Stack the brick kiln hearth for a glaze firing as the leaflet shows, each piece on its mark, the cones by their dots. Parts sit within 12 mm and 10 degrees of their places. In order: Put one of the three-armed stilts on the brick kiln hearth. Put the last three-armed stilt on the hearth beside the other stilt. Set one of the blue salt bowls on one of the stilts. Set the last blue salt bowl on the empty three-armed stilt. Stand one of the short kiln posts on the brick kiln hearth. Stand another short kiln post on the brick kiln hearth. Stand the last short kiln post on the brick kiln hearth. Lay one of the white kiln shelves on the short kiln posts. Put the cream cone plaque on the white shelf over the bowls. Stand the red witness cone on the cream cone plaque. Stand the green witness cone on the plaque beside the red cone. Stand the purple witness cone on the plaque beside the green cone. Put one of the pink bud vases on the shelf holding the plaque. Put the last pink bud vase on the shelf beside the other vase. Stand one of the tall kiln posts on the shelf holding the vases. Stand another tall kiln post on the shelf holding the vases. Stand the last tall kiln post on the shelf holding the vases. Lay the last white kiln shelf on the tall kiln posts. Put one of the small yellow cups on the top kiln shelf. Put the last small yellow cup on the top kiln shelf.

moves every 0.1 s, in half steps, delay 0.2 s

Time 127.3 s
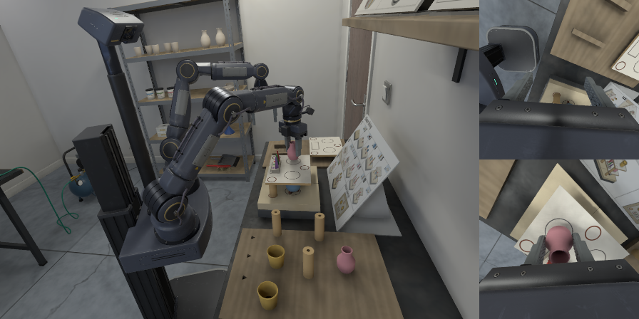C527 R536625489500600499555499417045e477555438 L513610548501599489599500511090e435541545

hold
hold
hold
hold
hold
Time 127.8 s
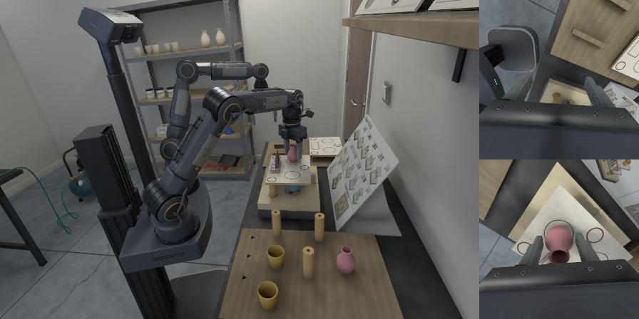C527 R535627489501600500555499417060e477555438 L513610548501599489599500511090e435541545

hold
R498478499
R498452499
R498418499
R499400492
R502418463500502500500
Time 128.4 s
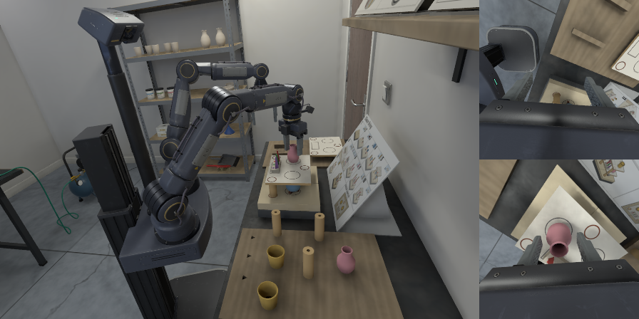C527 R536618489501600500555499417060e476554438 L513610548501599489599500511090e435541545

R506450427499504502500
R512494398499506502500
R514522387500506500500
R514536381500504500500
R512536380500504500500
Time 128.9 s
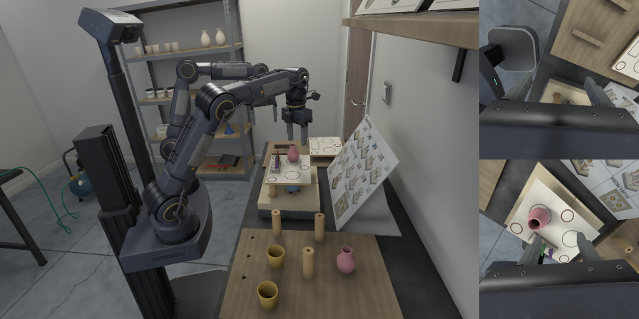C527 R538609470500600500552499415060e472549427 L513610548501599489599500511090e435541545

R512536382500506500500
R514538381500506500500
R514538381500506500500
R514536381500506500500
R512536382500506500500
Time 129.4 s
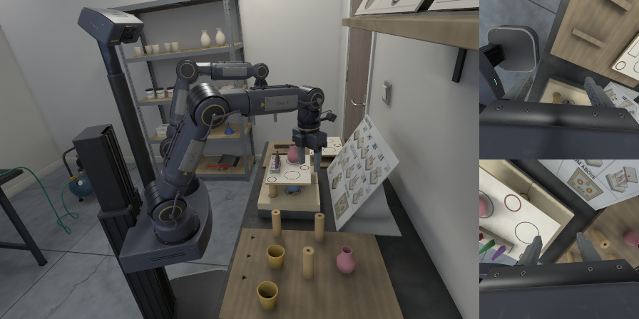C527 R542619440500600500548500412060e470547412 L513610548501599489599500511090e435541545

R513536385500506500500
R512538382
R514536381500504500500
R514536384500506500500
R514538384500506500500
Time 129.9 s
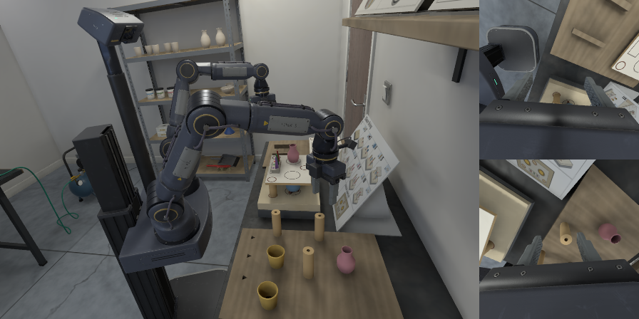C527 R546629409500600500545500410060e470550401 L513610547501599490599500511090e435541545

R513536388498506499500
R511532397
R507524420500504500500
R507516445
R502506473
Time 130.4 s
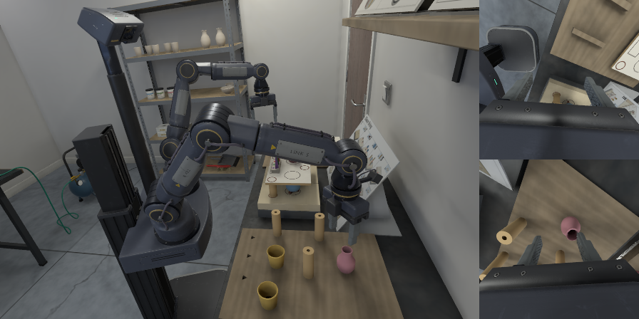C527 R549637383500600500541500409060e474555394 L513610547501599490599500511090e435541545

R499502492
R497498500
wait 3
R499496502
R497496503
hold
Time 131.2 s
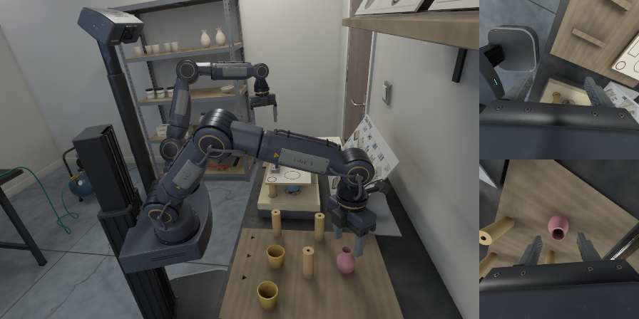C527 R550639378500600500540500408060e476558392 L513610547501599490599500511090e435541545

R499498502
hold
hold
R499514502
R500532503498500499500
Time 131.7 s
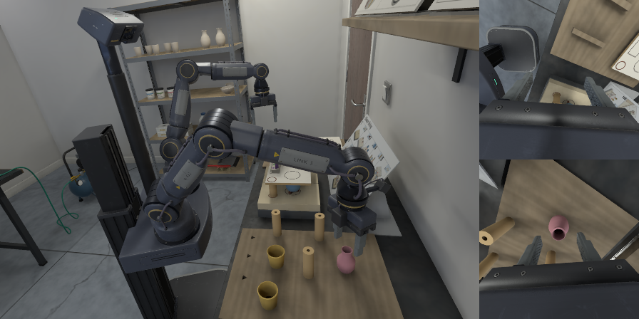C527 R550639378500600500540500408060e476558392 L513610547501599490599500511090e435541545

R500546503
R499550502
R498548499
R498544499
R497534500
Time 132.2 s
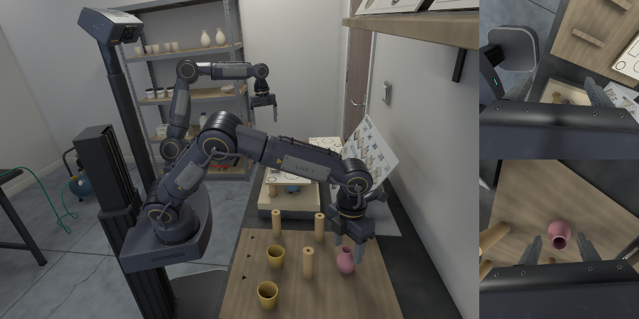C527 R551649379500600500540500408060e479561391 L513610547501599490599500511090e435541545

R497524500
hold
hold
R499498502
R499498502500500500475
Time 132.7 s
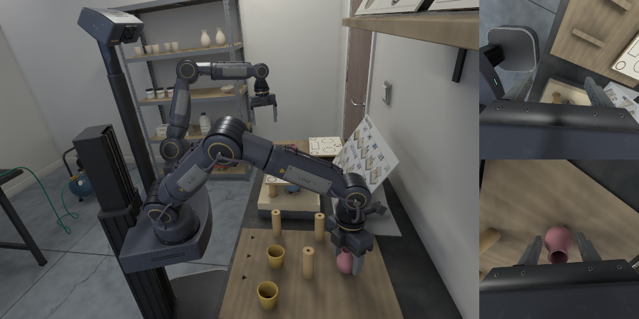C527 R551656378500600500540500408060e481563391 L513610547501599490599500511090e435541545

hold
R497498500
hold
hold
hold
hold
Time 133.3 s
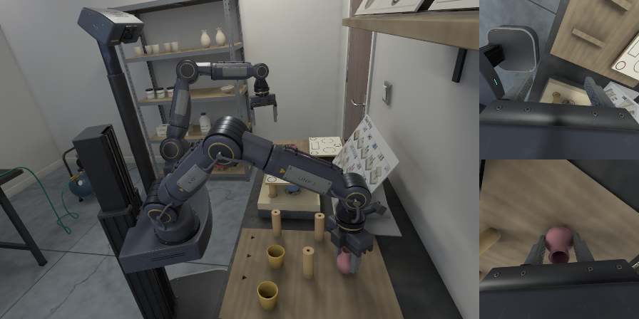C527 R551656378500600500540500408045e481563391 L513610547501599490599500511090e435541545

hold
R499478502
R497454503
R495424509
R493402518
R489394535
R484400557
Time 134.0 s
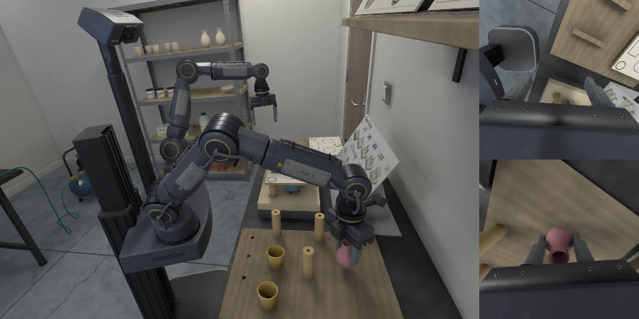C527 R550645379500600500540500408045e477558392 L513610547501599490599500511090e435541545

R479422581
R475442599
R471470606
R470486613
R469494615
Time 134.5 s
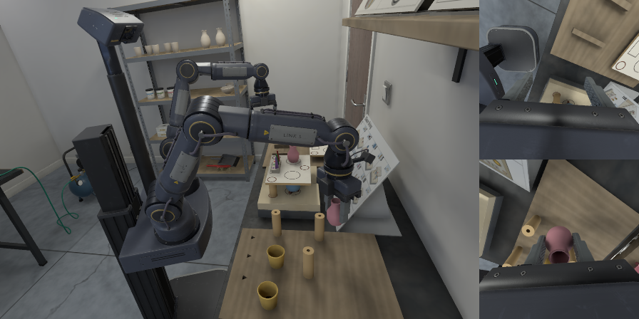C527 R546624398500600499540499408045e468549399 L513610547501599490599500511090e435541545

R469496615
R468496616
R469498615
R470496613
R469496618
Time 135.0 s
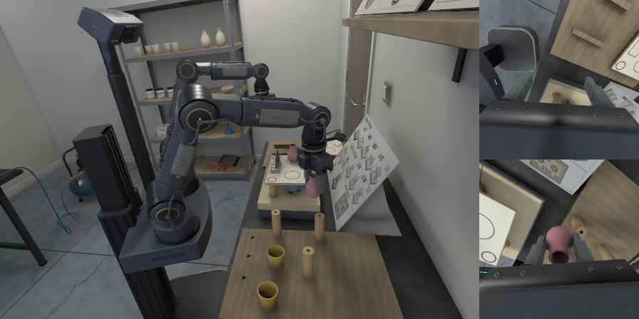C527 R538623428500600499540499408045e465545407 L513610548501599490599500511090e435541545

R470496611
R473498600
R479498579
R485498552
R491498526
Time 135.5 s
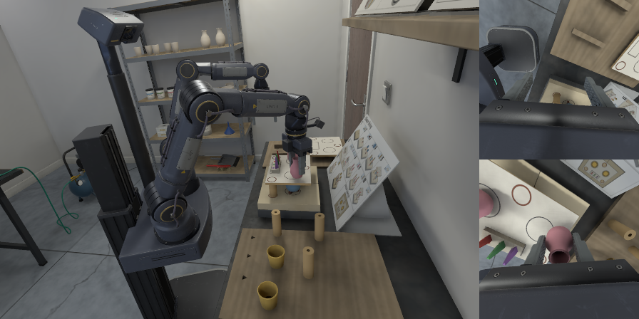C527 R531623457500600499540499408045e467545418 L513610548501599490599500511090e435541545

hold
R498498499
hold
hold
hold
hold
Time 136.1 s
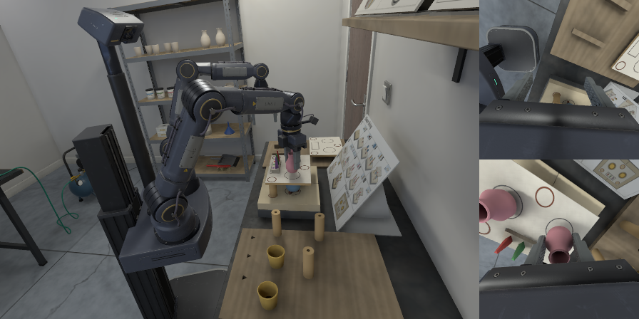C527 R530623462500600500540500408045e467545419 L513610548501599490599500511090e435541545

R498500496
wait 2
R498498499
hold
R498504499
R497516500
R496520499
R497516497
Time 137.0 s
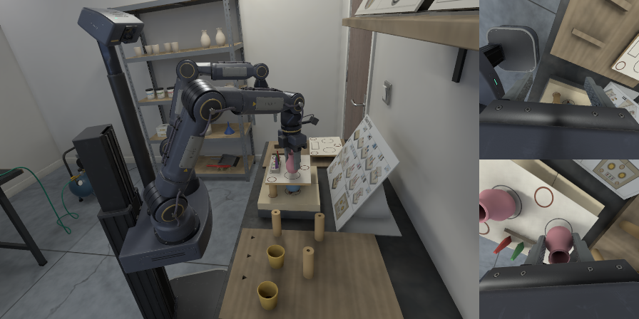C527 R530623462500600500540500408045e467545419 L513610548501599490599500511090e435541545

R498508499501500498515
R498504499
hold
hold
hold
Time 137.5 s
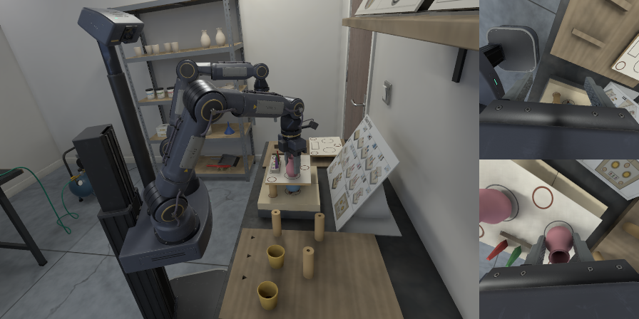C527 R530627462500600500540500408049e468545419 L513610548501599490599500511090e435541545

hold
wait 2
R497480500
R497456500
R498428499
R497410495
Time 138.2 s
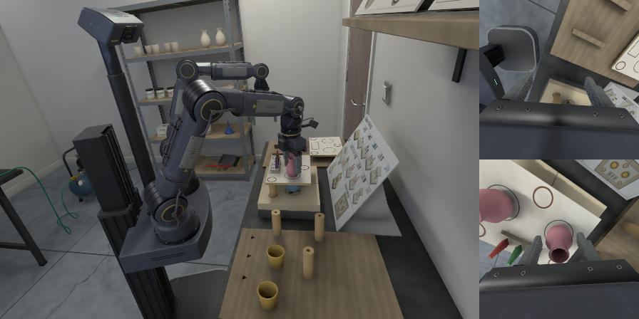C527 R530623462501600500540500408060e467545419 L513610548501599490599500511090e435541545

R486412473
R473436448
R464484428
R460532417499500502483
R458560416
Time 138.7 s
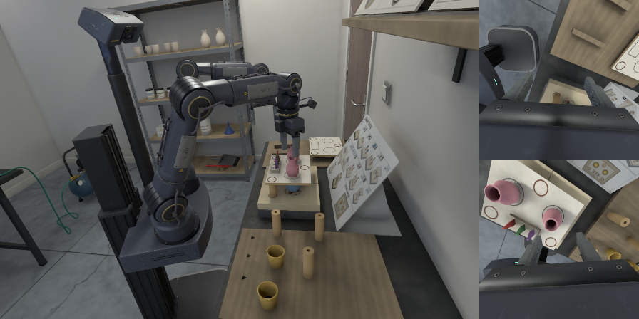C527 R525607453501600500540500408060e458541412 L513610548501599489599500511090e435541545

R458564416
R457566414
R457564414
R459562418
R464556428
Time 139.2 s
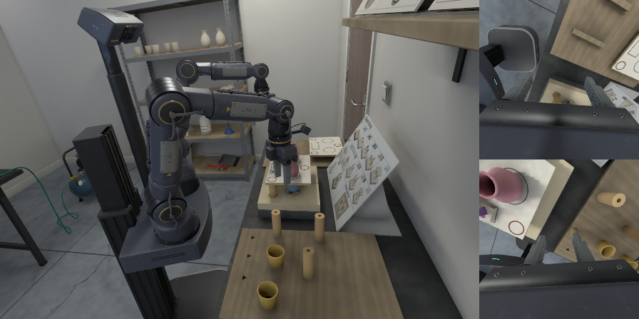C527 R515624431500600500540500408043e447539400 L513610547501599489599500511090e435541545

R471542444
R480526465
R489512483
R495504493
hold
